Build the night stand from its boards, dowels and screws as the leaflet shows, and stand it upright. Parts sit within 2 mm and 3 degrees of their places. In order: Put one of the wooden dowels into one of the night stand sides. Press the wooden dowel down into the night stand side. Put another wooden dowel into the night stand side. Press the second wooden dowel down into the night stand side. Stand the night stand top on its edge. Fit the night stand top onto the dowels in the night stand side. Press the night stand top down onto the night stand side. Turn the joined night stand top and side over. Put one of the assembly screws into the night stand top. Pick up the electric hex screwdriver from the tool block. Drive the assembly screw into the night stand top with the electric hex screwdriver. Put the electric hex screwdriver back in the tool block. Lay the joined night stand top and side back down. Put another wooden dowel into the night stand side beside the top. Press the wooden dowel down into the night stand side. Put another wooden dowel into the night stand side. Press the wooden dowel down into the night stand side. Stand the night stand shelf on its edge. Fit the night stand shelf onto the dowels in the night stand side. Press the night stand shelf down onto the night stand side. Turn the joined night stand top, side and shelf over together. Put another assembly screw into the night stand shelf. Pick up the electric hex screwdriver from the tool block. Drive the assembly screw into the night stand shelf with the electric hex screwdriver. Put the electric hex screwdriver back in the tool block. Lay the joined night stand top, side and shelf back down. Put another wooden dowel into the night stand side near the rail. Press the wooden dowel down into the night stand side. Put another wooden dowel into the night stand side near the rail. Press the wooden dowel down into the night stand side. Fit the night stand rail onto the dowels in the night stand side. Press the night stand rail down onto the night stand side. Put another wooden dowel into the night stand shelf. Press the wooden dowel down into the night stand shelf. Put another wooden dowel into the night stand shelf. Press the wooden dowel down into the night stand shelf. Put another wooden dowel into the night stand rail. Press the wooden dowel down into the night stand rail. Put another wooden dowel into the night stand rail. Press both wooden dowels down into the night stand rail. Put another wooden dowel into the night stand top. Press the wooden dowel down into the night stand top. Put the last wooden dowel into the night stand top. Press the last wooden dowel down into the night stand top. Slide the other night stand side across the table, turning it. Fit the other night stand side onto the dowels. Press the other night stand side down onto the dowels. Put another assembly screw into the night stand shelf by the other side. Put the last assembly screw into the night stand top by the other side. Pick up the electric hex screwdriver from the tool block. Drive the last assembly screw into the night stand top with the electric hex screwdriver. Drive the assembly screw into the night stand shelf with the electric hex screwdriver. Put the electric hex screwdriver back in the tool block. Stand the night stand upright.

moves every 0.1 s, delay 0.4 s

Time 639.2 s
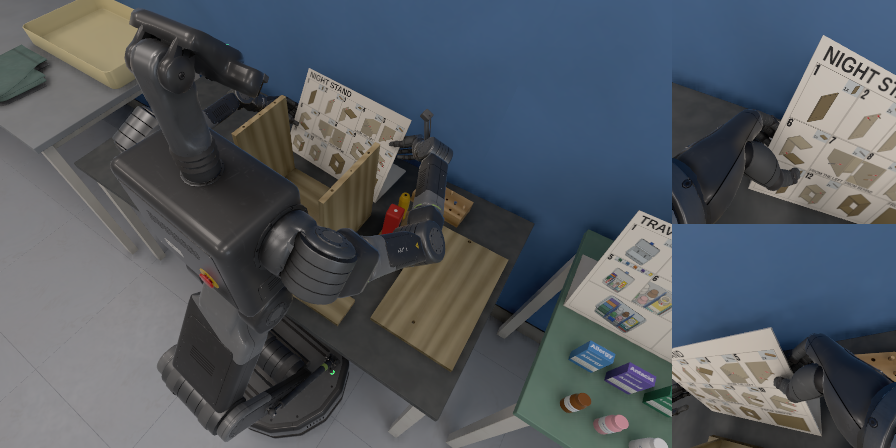C556 R545719473426550546565537566000t516538624i522550625m503549625r488549620l472549610e543685358 L463734521576558470479479405051t515486625i521420625m504421626r487420622l472418609e382692445

L496498493i500501501
hold
L500498498
Li501501500
hold
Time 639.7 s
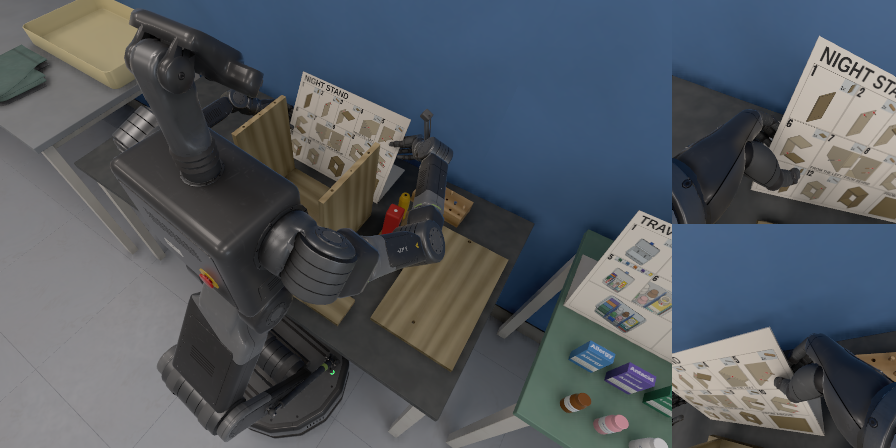C556 R545719473426550545565536567000t515538624i521550625m503549625r488550620l472549610e543685358 L460733516576558470479479405050t515486625i521421625m504421626r487420622l472418609e375693441

hold
Rt500517494i499491496m501495498r501498499
Rt500499500i500499500m500499500r500499500
Ri500501500m500501500r500501500l500501500 Li500501500
Rt500499500i500502500m500502500r500502500l500502500
Rt500499499i500502499m500503499r500503500l500503500
Ri500503500m500503500r500503500l500504500 Li499500500
Rt500492500i500510500m500512500r499509501l500510500
Rt500488501i500515501m500516500r499514501l499517500
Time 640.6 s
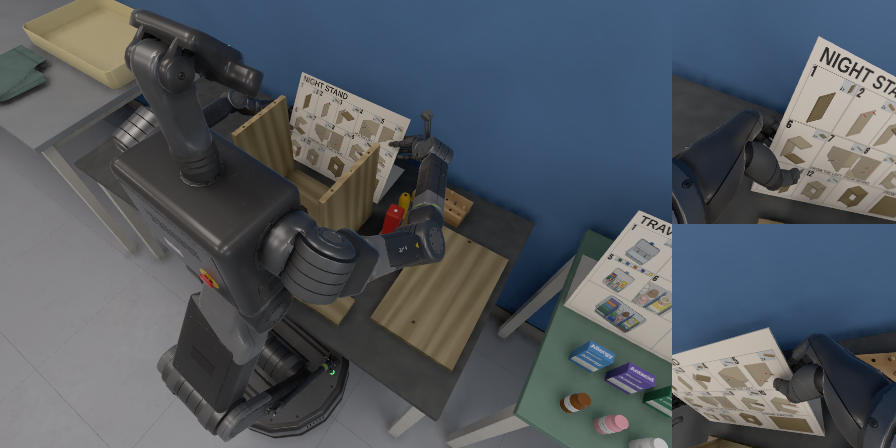C556 R545719473426550545565537566000t516535624i521551626m503550626r488550620l472549610e543685358 L459733516576558470479478405050t515486625i522421626m504421626r487420622l472418609e375693441

Rt500486500i500516500m501516499r500512501l500518500
Rt500492500i500511500m501510500r500512501
Rt500497500l501508500
hold
Rm500501500r500502500
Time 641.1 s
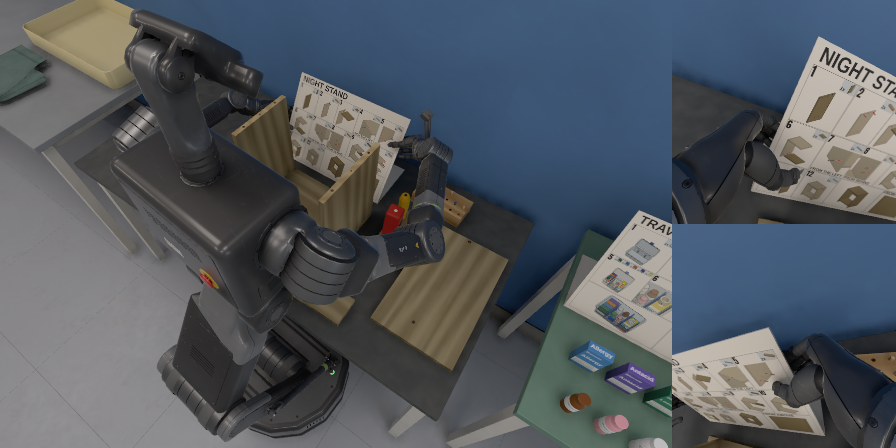C556 R545719473426550545565537566018t515528624i521561625m503562626r487560621l472560610e543685358 L459733516576558470478479405050t515486625i521421626m504421626r487420622l472418609e375693441

hold
hold
hold
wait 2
R500498498
hold
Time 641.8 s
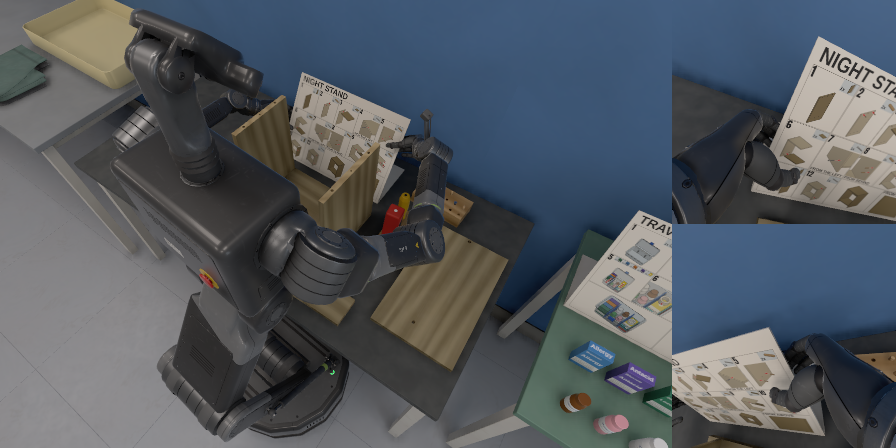C556 R545719473426550545565537566036t516521624i521572625m504572625r487573622l472575610e543685358 L459733516576558470478479405050t515486625i521421626m504421626r487420622l472418609e375693441

hold
R500499498
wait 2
R502498498 L500500502
R503498497 L498501506
R504498496 L491502512
R504498496 L483501516
R505498495 L475497516502503501500
R505497495 L471493512504506502500
R505497495 L473487504508510504500
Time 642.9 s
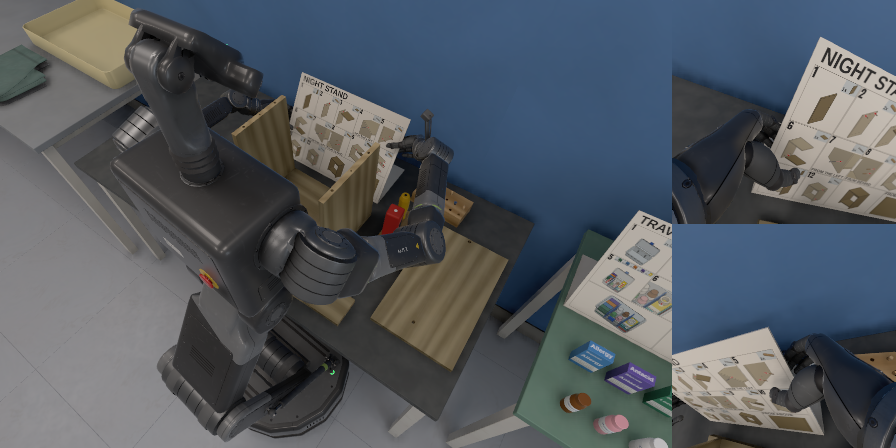C556 R545719472426550546565537566036t516521624i521572625m504572625r487573622l472575610e543685358 L459734517576558470478479405050t515486625i521421626m504421626r487420622l472418609e376693442

R504497496 L478484495510513506500
R505498495 L481481490511515507500
R505498495 L481481489511516507500
R506498495 L481481489511516506500
R505498495 L481481489511516506500
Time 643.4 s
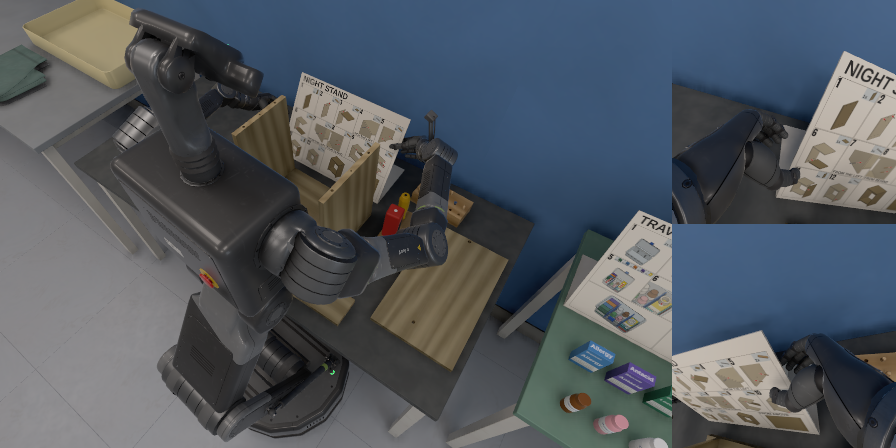C556 R547718471426550546565537566036t516521624i521572625m504572625r487573622l472575610e544685356 L448733523572561468472483406050t515486625i521421626m504421626r487420622l472418609e375690444

R506498495 L481482489511516506500
R505498495 L481481488511516506500
R505497496 L482481488511516506500
R505497496 L481481488511516507500
R505497496 L482482488511516506500
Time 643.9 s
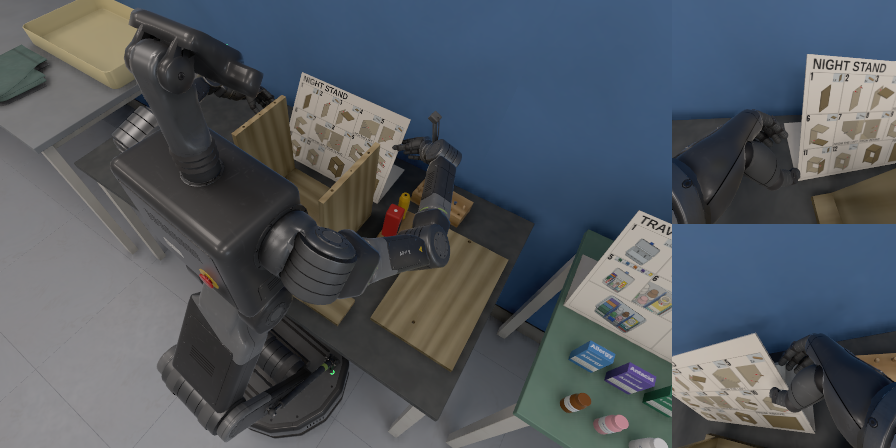C556 R550718469426550545565537566036t516521624i521572625m504572625r487573622l472575610e545685355 L438725519556574464450495413050t515486625i521421626m504421626r487420622l472418609e367684444

R505498495 L481481488511516506500
R505498495 L481481488511517506500
R505498495 L481481488511516507500
R505498495 L482482487511516507500e483481498
R505498495 L482482487511516506500
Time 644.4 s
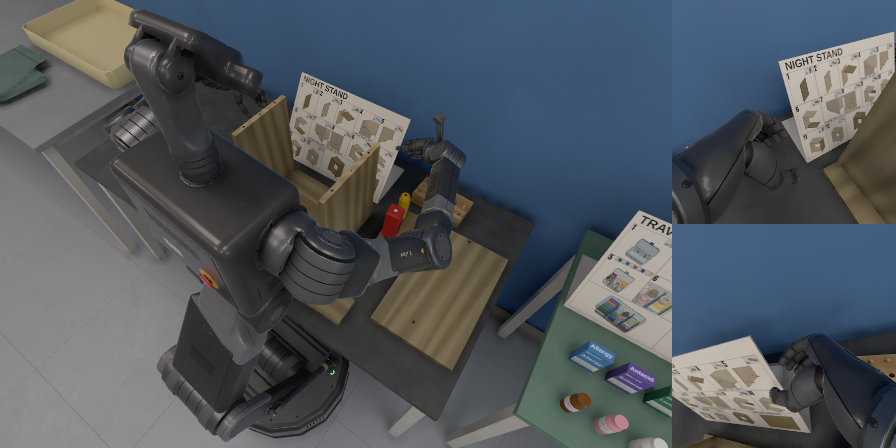C556 R552717468426550546565537566036t516521624i521572625m504572625r487573622l472575610e546684354 L428717514538586466429504430050t515486625i521421626m504421626r487420622l472418609e359678444

R505498495 L481482488511516506500
R505497496 L481482488511516506500
R505497496 L481482487511516507500
R505498495 L481482487511516507500
R506498495 L481482487511516506500
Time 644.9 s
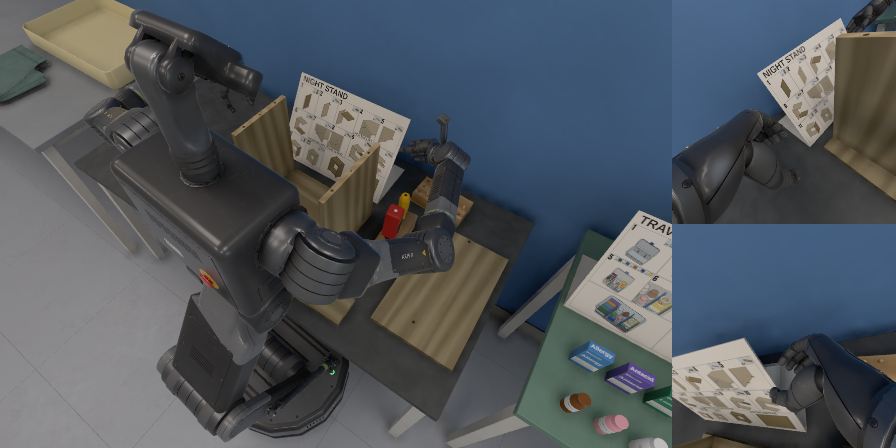C556 R554717466426550545565537566036t516521624i521572625m504572625r487573622l472575610e547684353 L418709509520595476412507452050t515486625i521421626m504421626r487420622l472418609e351670443

R506498495 L481483487511515506500
R505498496 L484486489509513505500
L488489491506509504500
R501499498 L494494495503505502500
hold
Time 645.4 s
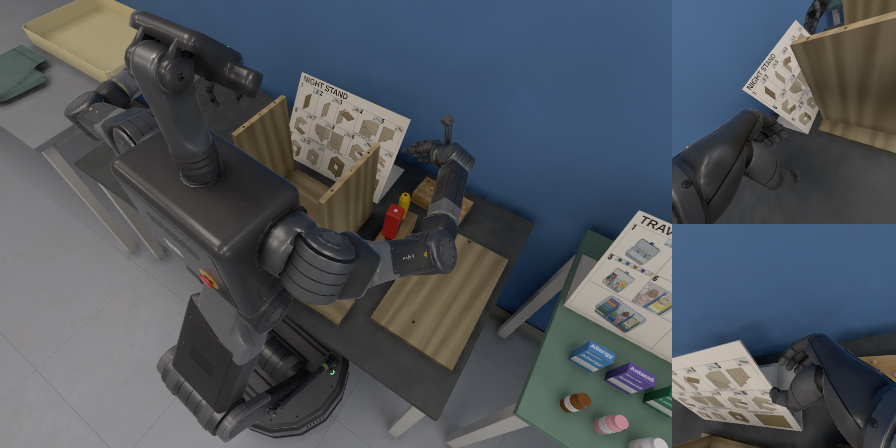C556 R557716464426550545565537566036t516521624i521572625m504572625r487573622l472575610e548684352 L409701504506599491402504478050t515486625i521421626m504421626r487420622l472418609e345663439

hold
hold
hold
hold
L501498499
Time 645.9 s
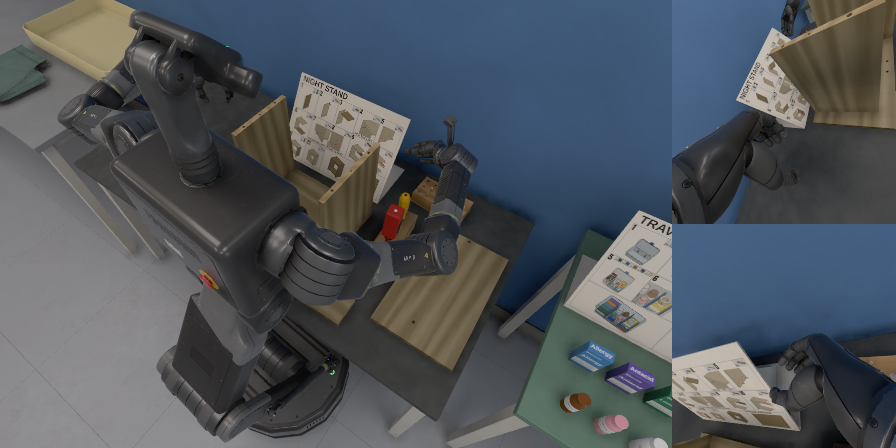C556 R558716463426550546565537566036t516521624i521572625m504572625r487573622l472575610e548684351 L403697502500600500400500492050t515486625i521421626m504421626r487420622l472418609e343663437

hold
hold
L501499498
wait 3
Rt499497501i500505501m500502500r500499500
Rt499487502i501516502m500510501r501487493l501496499
Rt500476501i502523501m501522502r502470475l505475489
Rt500473498i502526498m502528500r502469455l507464470
Rt500480497i502518497m502523499r502484459l505472455
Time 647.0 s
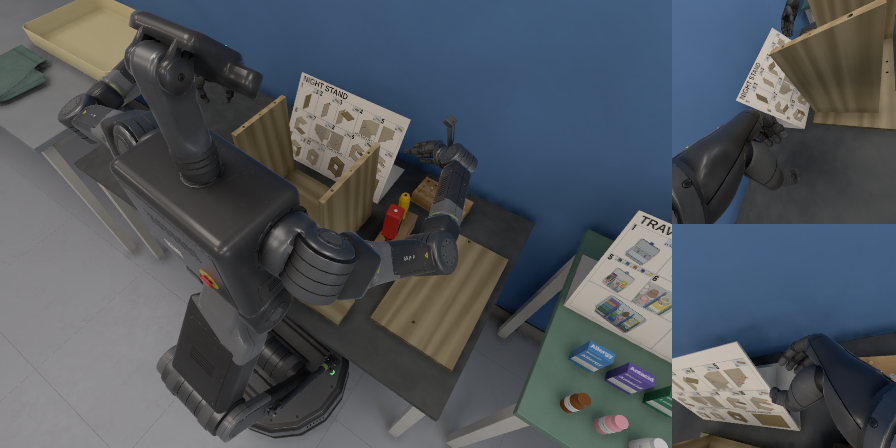C556 R558716463426550546565537566037t515521624i521572625m504573625r487573622l472575610e548684351 L404697501500600500400500492050t515486625i521421626m504421626r487420622l472418609e343663437

Rr501496475l501490464
Rt500496499m501505499
Rr500500498l500501496
R502500498500500499500t500502501i500497501m500498500r500501496l501500498
R506502495499499496500t500508502i500492501m500492500r500501496
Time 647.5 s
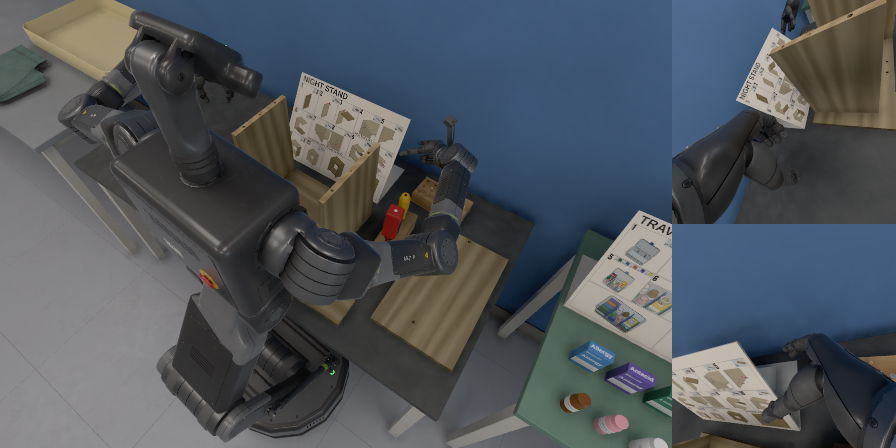C556 R558716463426550546565537566096t515490624i524604625m506604626r490539574l479537571e548684351 L404697501500600500400500492050t515486625i521421626m504421626r487420622l472418609e343663437

R512506491497497492500t500512501i500489501m500488500
R520509487495495487500t500512501i500488500m500489500
R525513484494494484500t500510500i500490500m500489500
R528515482494494482500t500510500i500489500m500488500
R528516481494494481500t500510500i500489500m500488500
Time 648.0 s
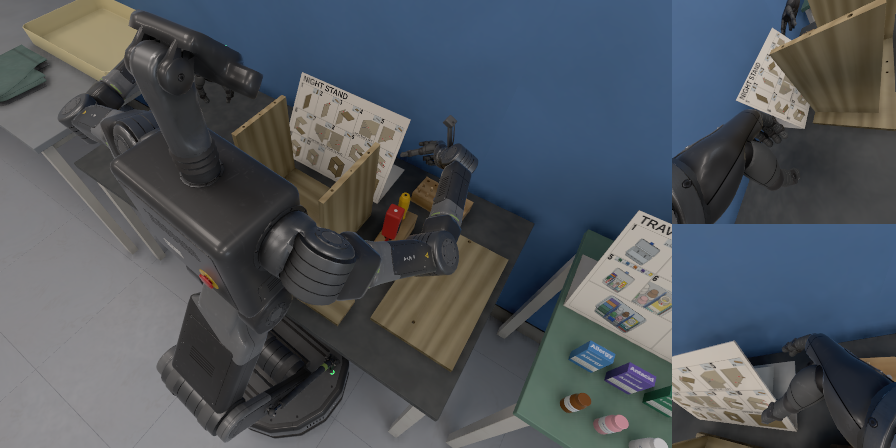C556 R559717462427552544566535566092t515493624i524599626m506601626r490540567l479539560e548684351 L404697501500600500400500492050t515486625i521421626m504421626r487420622l472418609e343663437

R527515482493493481500t500510500i500489500m500488500
R527515482493493481500t500509500i500488500m500488500
R528515482493494481500t500509500i500488500m500487500e507491496
R527516481493494481500t500509500i500488500m500487500
R526516482493494482500t500510500i500493500m500494500
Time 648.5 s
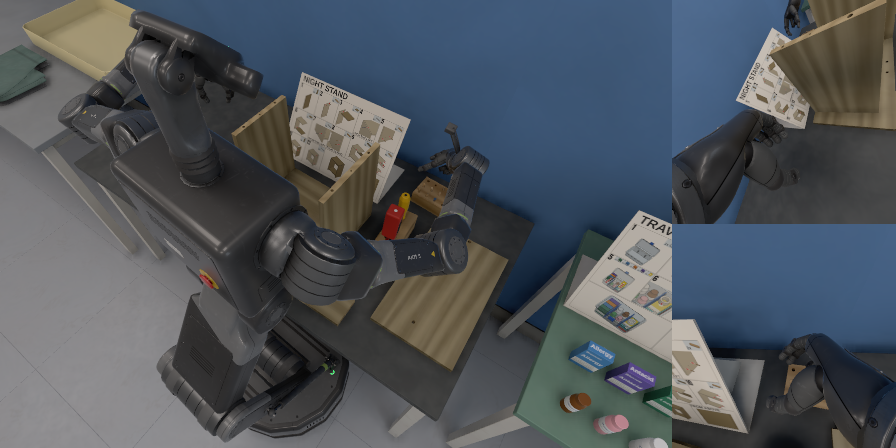C556 R572725454441575531567524570056t515510625i524581626m506582626r490540566l479539560e552680350 L404697501500600500400500492050t515486625i521421626m504421626r487420622l472418609e343663437

R527517481493493482500t500505499i500498499m500498499
R526516482494493481500t501509498i499494498m500494498r500500499l500501499
R526516482494494481500t500502500i500498500m500498500l500501500
R526517482494494481500t500503500
R526517482494494482500t500505499i500499500m500498500
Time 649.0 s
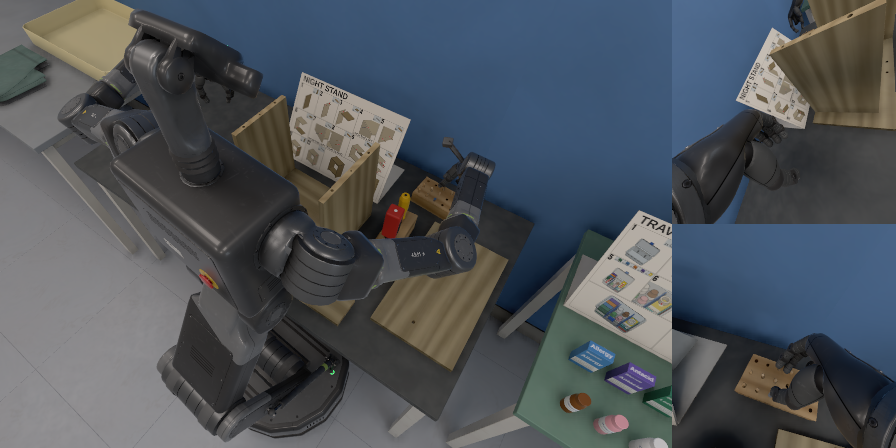C556 R585733445465592516565512575026t515524625i524565626m506565626r490540566l479539560e555677348 L404697501500600500400500492050t515486625i521421626m504421626r487420622l472418609e343663437

R521514485494495485500t502518494i499491497m499492496r500501498l500500498
R514509489496496490500t500501500i500499500m500499500r500500501l500499500
R507504494498498495500t499495502i500504501m500504501r500500501
Rl500500501
R500500499500500499500
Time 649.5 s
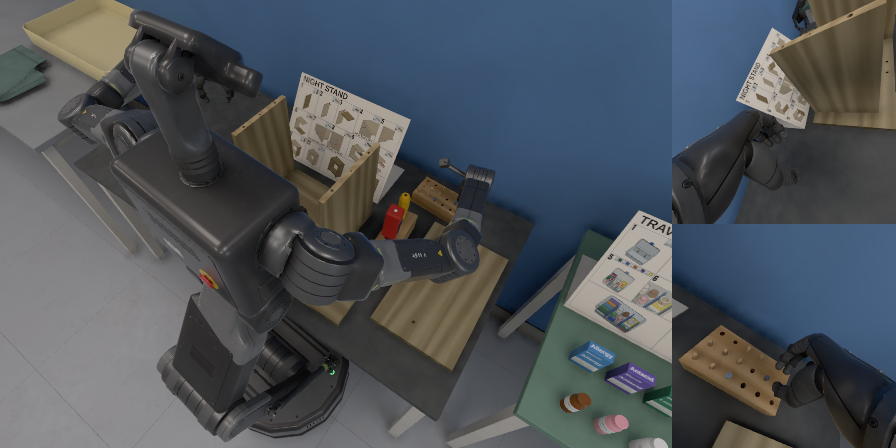C556 R599742436493600503558502581014t515532623i524561625m506561625r490540566l479540560e556677346 L404697501500600500400500492050t515486625i521421626m504421626r487420622l472418609e343663437

hold
hold
hold
R500507498t500503500i500499500
R499514498t501509498i500496499m500497499r500500499l501500499
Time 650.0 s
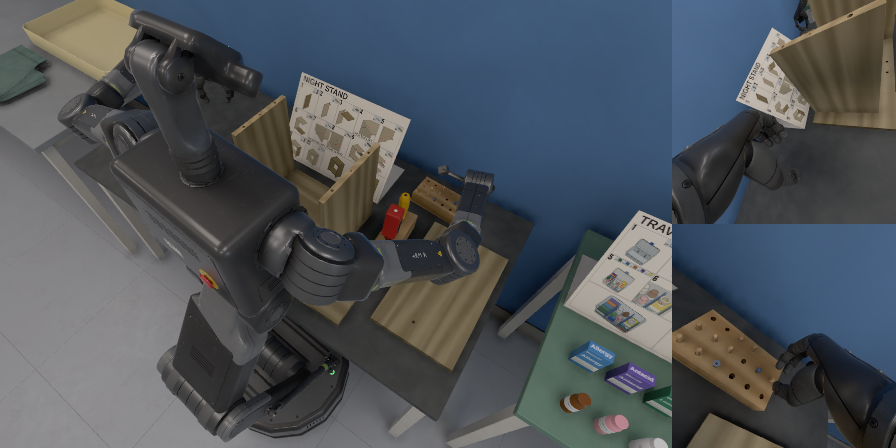C556 R602744434500600500556500583018t515531624i523563625m506563625r490540566l478539560e556677345 L404697501500600500400500492050t515486625i521421626m504421626r487420622l472418609e343663437

R499517498500501501500t500503500i500499500m500499500r499500500l501500500
R500513499t501507498i500497499m500496499r500500499l500500499
R500507499t500496501i500501501m500500501r500500501l500500501
hold
R500500499
hold
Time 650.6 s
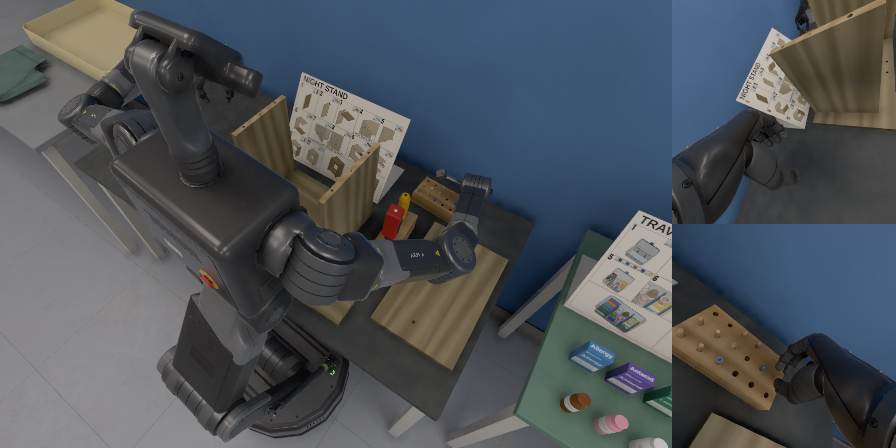C556 R601748434500600500557500582010t515536623i523561625m506562625r490540566l479539559e554679347 L404697501500600500400500492050t515486625i521421626m504421626r487420622l472418609e343663437

hold
hold
Rt500504500i500495500m500496500
Rt500505500i500494500m500495500
Rt500501500i500498500m500499500
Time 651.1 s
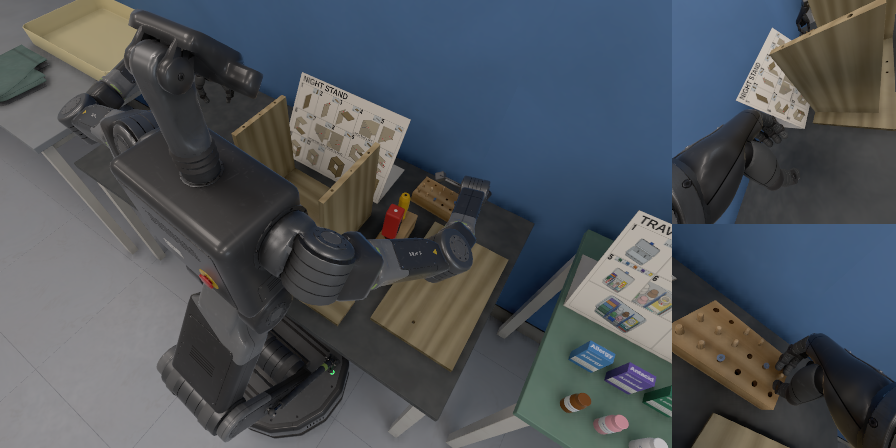C556 R601750434499600500557500582014t515533624i523562626m506562625r490540567l479539560e553679348 L404697501500600500400500492050t515486625i521421626m504421626r487420622l472418609e343663437

Rt500506499i500496499m500497499r500500498l500500499
Rt500508498i499496498m500496498r500500497l500500497
Rr500500497l501500497
Ri500497499r500500497
Rr500500497l501501498
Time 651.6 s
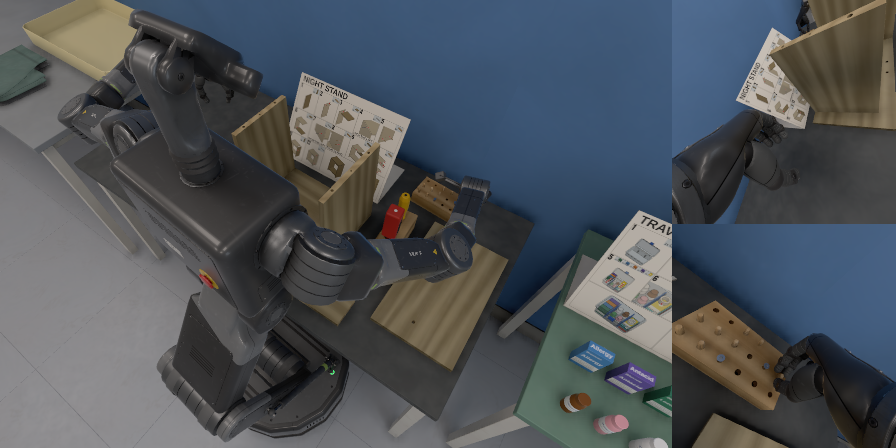C556 R601750434500600500557500582007t515536624i524558626m506558625r490540567l479539560e553679348 L404697501500600500400500492050t515486625i521421626m504421626r487420622l472418609e343663437

Rr500500497l500500498
Rr500500497l500500498
Rr500500497l500500498
R501499499r500501498l500501498
R501499500l500501498
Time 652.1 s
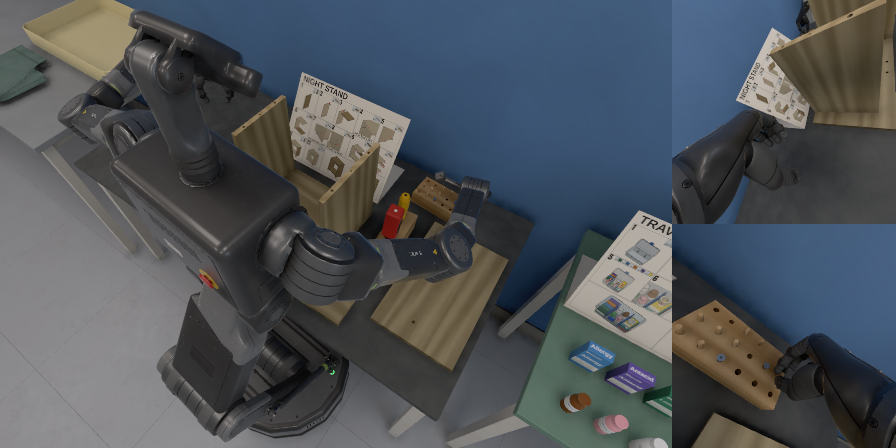C556 R601750434499600500557500582000t515540624i524554625m506555624r490540562l479540556e553679348 L404697501500600500400500492050t515486625i521421626m504421626r487420622l472418609e343663437

Rr500501499
Rr500501499l500501499
Rt501505499
Rr499501499
Rm500498500
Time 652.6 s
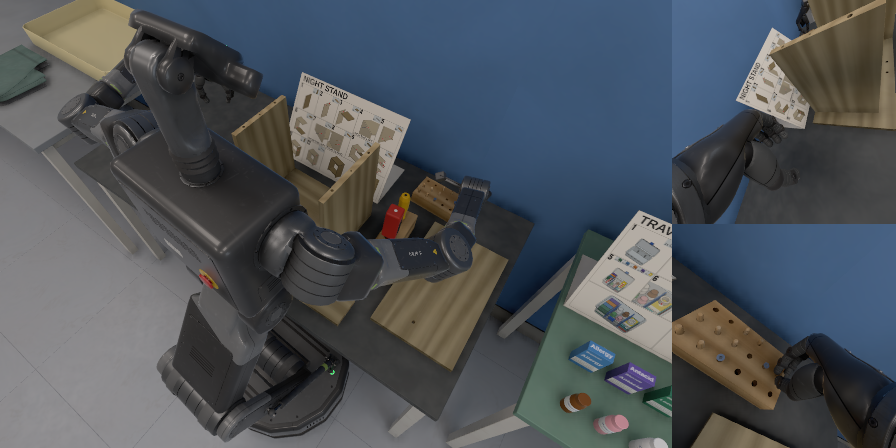C556 R601750434499600500557500582000t515540624i524554625m506555624r490541559l479541553e553679348 L404697501500600500400500492050t515486625i521421626m504421626r487420622l472418609e343663437

Rt500503499
Rt500502499i500499500m500499500r500500501l501499501
Rt500501499r500500502l501499502
Rt500500499i499500500r500500503
Rr500499503l500499502
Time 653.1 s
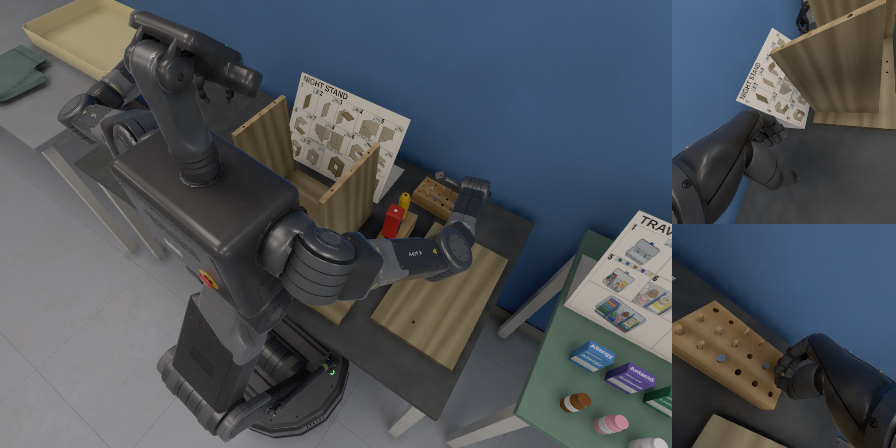C556 R601750434499600500557500582000t515541624i524554625m506555625r490542557l478541552e553679348 L404697501500600500400500492050t515486625i521421626m504421626r487420622l472418609e343663437

Rt500501500l500499502
Rt500503500i500499500
hold
Rt500503499r500501499l501501499
Rm500499500
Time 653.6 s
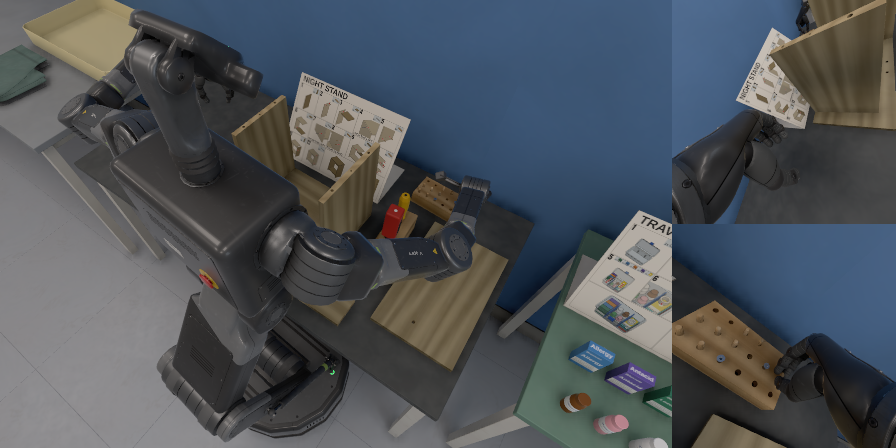C556 R601750434500600500557500582001t515539623i523554625m506555625r490541561l479540555e553679348 L404697501500600500400500492050t515486625i521421626m504421626r487420622l472418609e343663437

hold
Rt500501500
Rr500499501l500499501
Rt500501500
Rt500501500r500499502l500499502
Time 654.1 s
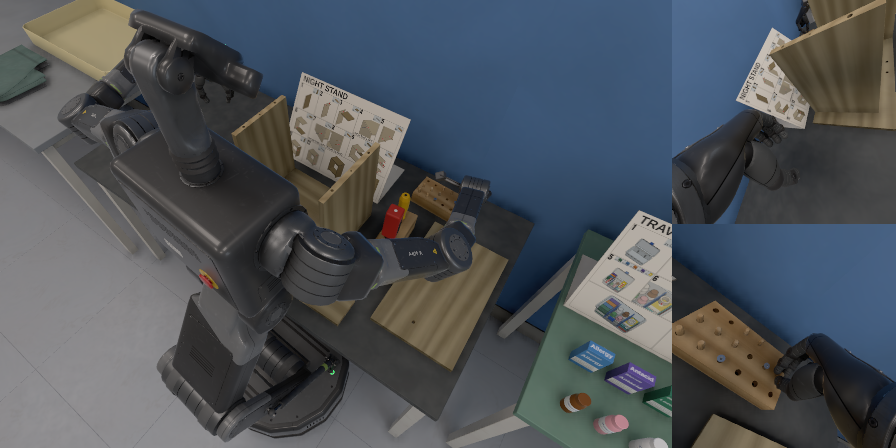C556 R601750434500600500557500582000t515540624i523554625m506555625r490542561l479540555e553679348 L404697501500600500400500492050t515486625i521421626m504421626r487420622l472418609e343663437

Rm501500500
Ri501500500
Rt500501500r500500501l500500501
Rm499500500
Ri499500500r500500501
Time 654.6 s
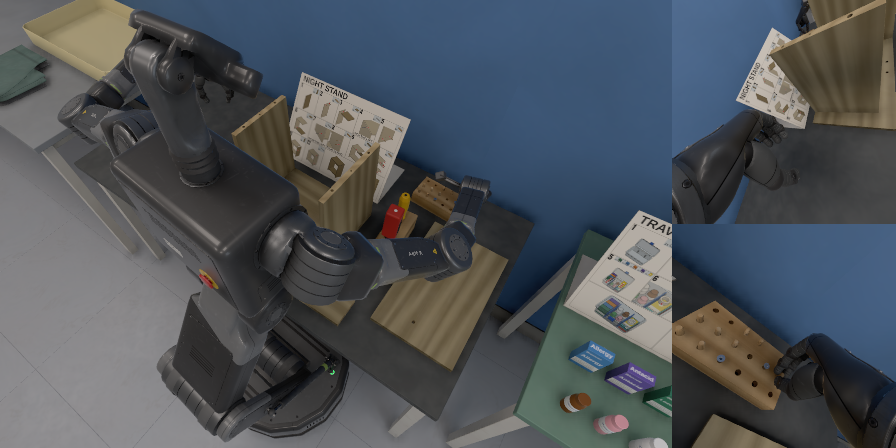C556 R601750434500600500557500582000t515539624i523554625m506555625r490540562l479539556e553679348 L404697501500600500400500492050t515486625i521421626m504421626r487420622l472418609e343663437

hold
Rr500500501
hold
hold
Rl501500501
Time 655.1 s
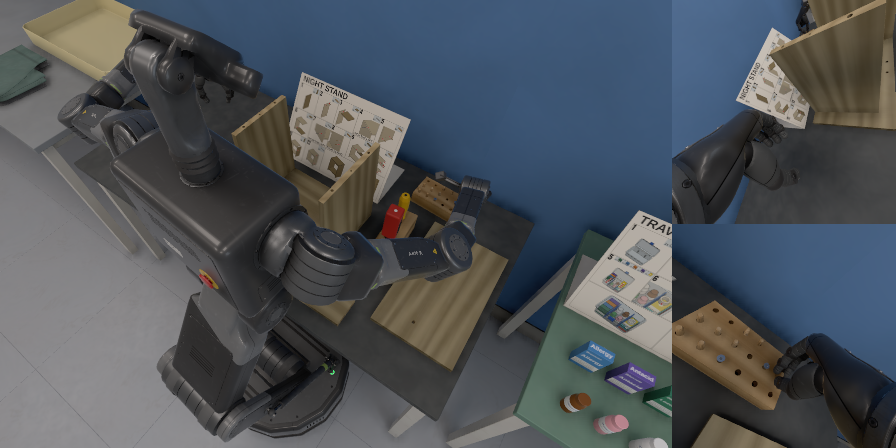C556 R601750434500600500557500582001t515539624i524554625m506556625r490540563l478539557e553679348 L404697501500600500400500492050t515486625i521421626m504421626r487420622l472418609e343663437

hold
hold
hold
hold
hold
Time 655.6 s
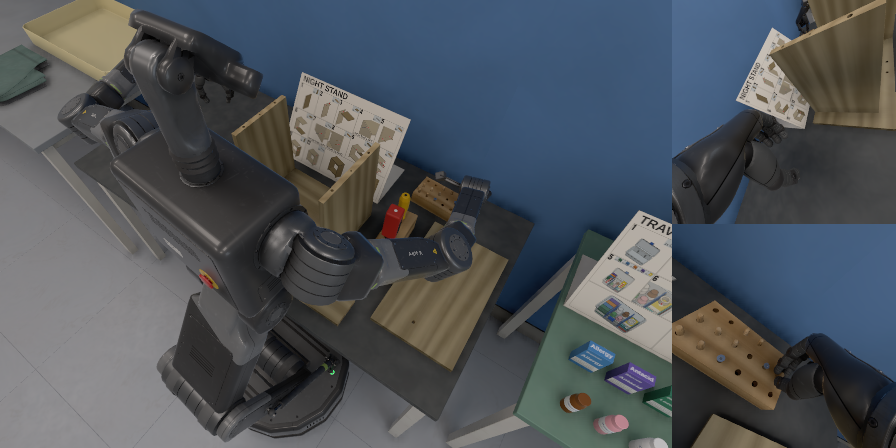C556 R601750434500600500557500582001t515539624i523554625m506556625r490540564l479539558e553679348 L404697501500600500400500492050t515486625i521421626m504421626r487420622l472418609e343663437

hold
hold
hold
hold
R501494499
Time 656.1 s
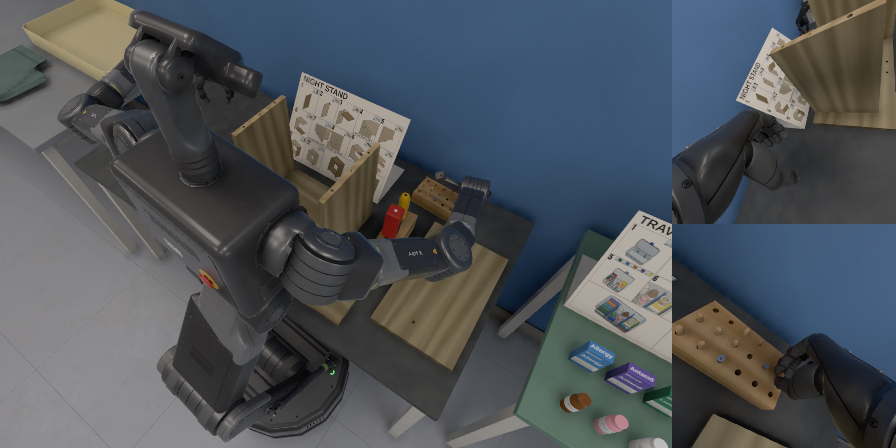C556 R601750434500600500557500582001t515539624i523554625m506556625r490540564l479539558e553679348 L404697501500600500400500492050t515486625i521421626m504421626r487420622l472418609e343663437

R501488499
R501478499
R498470499
R492464499499500500500e513488487
R482463500496501502500
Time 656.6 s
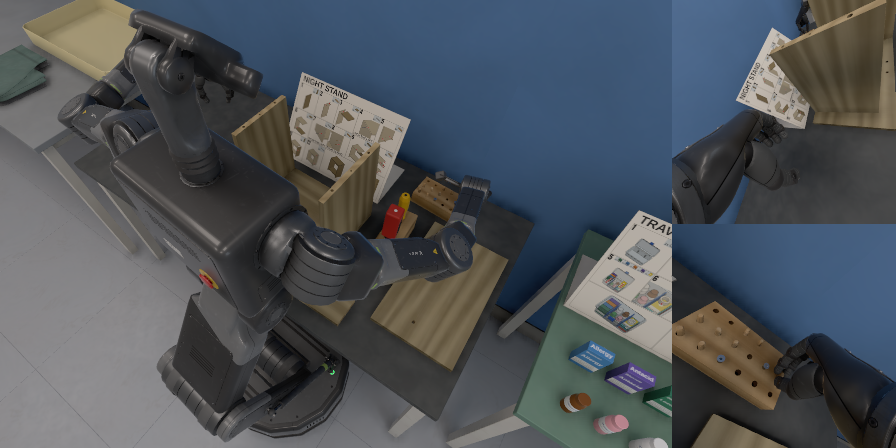C556 R602749434500600500557500582001t515539624i523554625m506556625r490540564l479539558e553679348 L404697501500600500400500492050t515486625i521421626m504421626r487420622l472418609e343663437

R468466501491501503500
R455469501488502505500
R448470501486502505500
R446468500486503505500
R448467500486502505500
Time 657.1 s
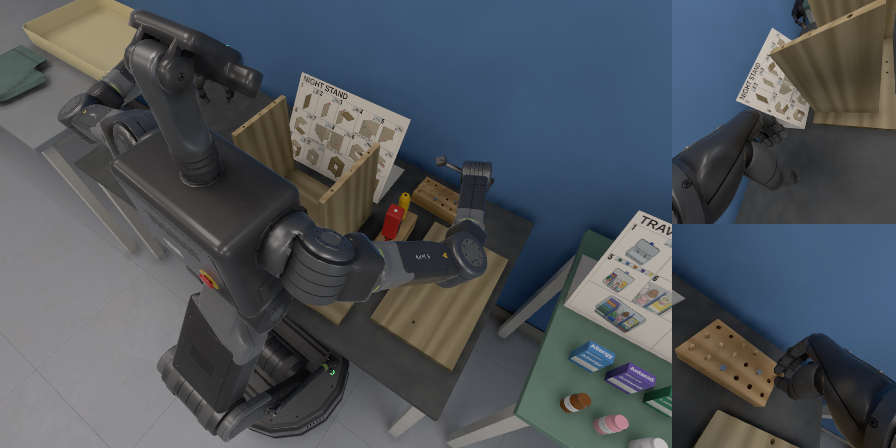C556 R597735434499600497558503582001t515539624i523554625m506556625r490540564l479539558e558675343 L404697501500600500400500492050t515486625i521421626m504421626r487420622l472418609e343663437

R450465499486502506500
R450463500486502506500e496482527
R452461499486503505500
R453458499487502505500
R455456499487502505500
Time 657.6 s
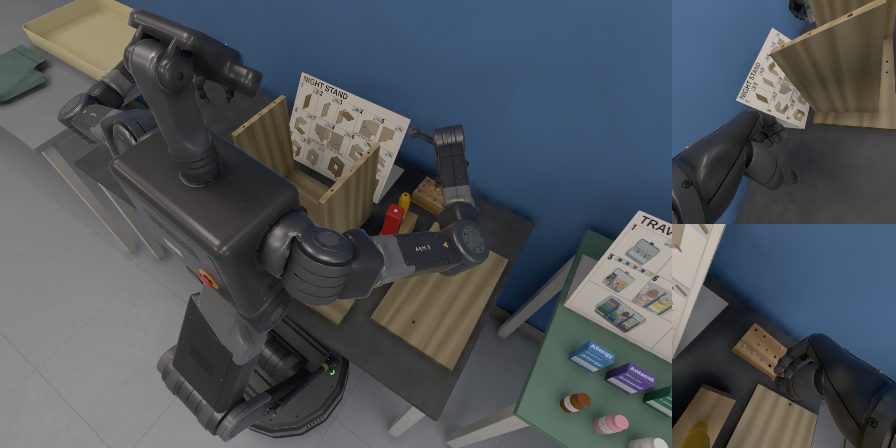C556 R573720434491597476560525576001t515539624i523554625m506556625r490540564l479539558e559671347 L404697501500600500400500492050t515486625i521421626m504421626r487420622l472418609e343663437

R457454499488502505500e490474531
R459453499488502505500t500500499e493462528
R462451499489502505500e494453526
R465450499490502504500e493449523
R467448499491501504500e490446522
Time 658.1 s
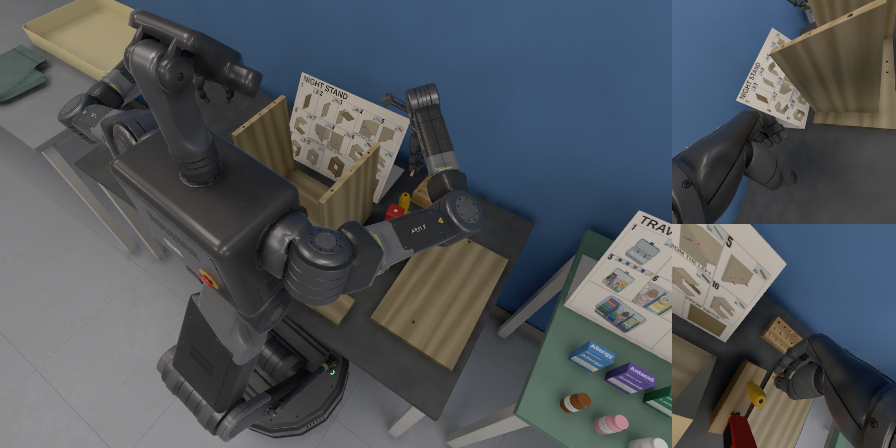C556 R550700434482589457560544566001t515539624i523554625m506556625r490540564l479539558e556663360 L404697501500600500400500492050t515486625i521421626m504421626r487420622l472418609e343663437

R468446499491501503500t500502500m500499500e486444520
R471444499492501503500t500504499i500498499m500498499r500500499l500500499e483442517 Le500500500
R473444500494501503500r500500497l500500498e480442514
R475444500495501503500t500502499e477444511
R476442501496501502500t500501500i500499500m500499500r500501498l500501498e472444509
